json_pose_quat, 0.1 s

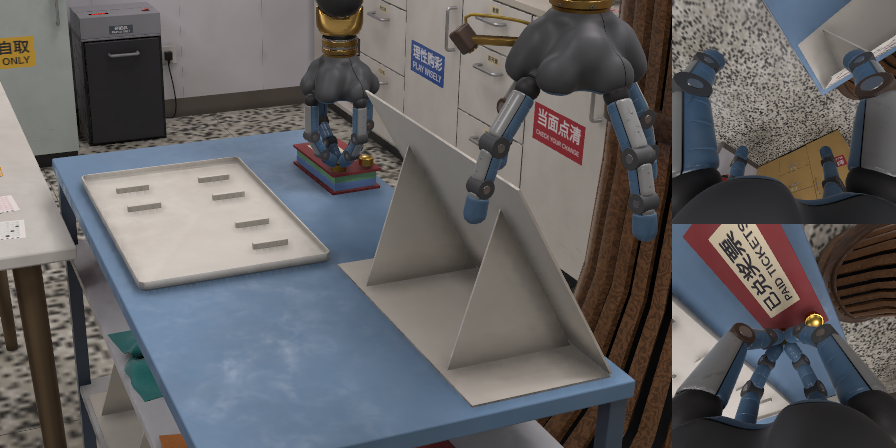R 420 -326 64, -1 0 -100, -9 100 0, 8, tips 0 -13 176, 14 -1 177, 0 14 176, -16 0 177. L 612 451 299, 0 0 -100, 0 -100 0, 195, tips 0 110 179, 110 0 179, 0 -110 179, -110 0 179. Base. Camera 1330 1233 689, -46 -80 -38, -87 50 1
{"right": {"position": [0.420, -0.326, 0.064], "rotation": [0.003, 0.045, -0.999, -0.001], "gripper": 0.008, "thumb": [0.000, -0.013, 0.176], "index": [0.014, -0.001, 0.177], "middle": [0.000, 0.014, 0.176], "ring": [-0.016, 0.000, 0.177]}, "left": {"position": [0.612, 0.451, 0.299], "rotation": [0.001, -1.000, 0.000, 0.001], "gripper": 0.195, "thumb": [0.000, 0.110, 0.179], "index": [0.110, 0.000, 0.179], "middle": [0.000, -0.110, 0.179], "ring": [-0.110, 0.000, 0.179]}, "base": [0.000, 0.000, 0.000]}

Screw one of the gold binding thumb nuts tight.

{"right": {"position": [0.419, -0.326, 0.057], "rotation": [0.002, -0.199, -0.980, 0.000], "gripper": 0.000, "thumb": [0.000, -0.008, 0.173], "index": [0.002, 0.000, 0.170], "middle": [0.000, 0.004, 0.171], "ring": [-0.003, 0.000, 0.170]}, "left": {"rotation": [0.000, -1.000, 0.000, 0.001]}}
